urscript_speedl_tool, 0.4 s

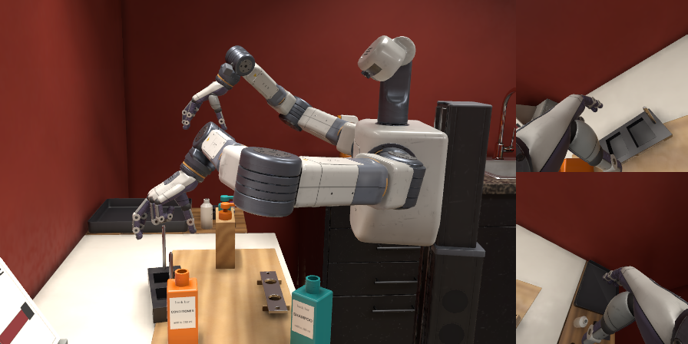R -159 163 1453, 0 100 0, -99 0 12, 96, tips 15 -12 123, 21 106 124, 4 106 125, -13 107 122, -28 104 102. L -197 346 1013, 0 100 0, 96 0 27, 96, tips 15 11 123, 24 -105 124, 6 -105 125, -10 -40 66, -21 -39 60. Base. Camera 1317, 0 20 98, 100 -2 0

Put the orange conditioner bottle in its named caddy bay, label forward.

speedl(in_tool([0.000, 0.000, 0.000, 0.00, 0.00, 0.00]), a=5) # right
rq_move(0) # right
set_thumb([0.000, 0.000, 0.000]) # right
set_index([0.000, 0.000, 0.000]) # right
set_middle([0.000, 0.000, 0.000]) # right
set_ring([0.000, 0.000, 0.000]) # right
set_little([0.000, 0.000, 0.000]) # right
speedl(in_tool([0.001, 0.002, 0.156, 0.00, 0.00, 0.00]), a=5) # left
rq_move(0) # left
set_thumb([0.000, 0.000, 0.000]) # left
set_index([0.000, 0.000, 0.000]) # left
set_middle([0.000, 0.000, 0.000]) # left
set_ring([0.000, 0.000, 0.000]) # left
set_little([0.000, 0.000, 0.000]) # left
set_base([0.000, 0.000, 0.000])
